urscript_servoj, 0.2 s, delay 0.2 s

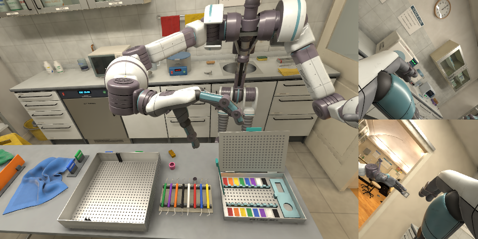R joints 88 45 -73 72 -22 57 94, 806 -136 418, 20 70 -69, 1 70 71, 119, tips 21 -14 152, 30 130 154, 6 130 154. L joints 34 29 0 101 85 -43 43, 760 229 409, 23 -97 1, -97 -23 -12, 119, tips 21 14 152, 30 -130 154, 6 -130 154. Torso joints 560. Base. Camera 1140 -125 703, -77 -22 -60, -22 97 -8
servoj([1.5309, 0.7898, -1.2795, 1.2529, -0.3921, 0.9928, 1.6350]) # right
rq_move(0) # right
set_thumb([0.021, -0.014, 0.152]) # right
set_index([0.030, 0.130, 0.154]) # right
set_middle([0.006, 0.130, 0.154]) # right
servoj([0.5863, 0.4978, 0.0064, 1.7664, 1.4908, -0.7584, 0.7536]) # left
rq_move(0) # left
set_thumb([0.021, 0.014, 0.152]) # left
set_index([0.030, -0.130, 0.154]) # left
set_middle([0.006, -0.130, 0.154]) # left
set_torso([0.560])
set_base([0.000, 0.000, 0.0000])

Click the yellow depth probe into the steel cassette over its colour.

servoj([1.7042, 0.7225, -1.5343, 1.2102, -0.4046, 1.1103, 1.7668]) # right
set_middle([0.006, 0.130, 0.155]) # right
servoj([0.5885, 0.4985, 0.0065, 1.7681, 1.4899, -0.7585, 0.7554]) # left
set_thumb([0.021, 0.013, 0.152]) # left
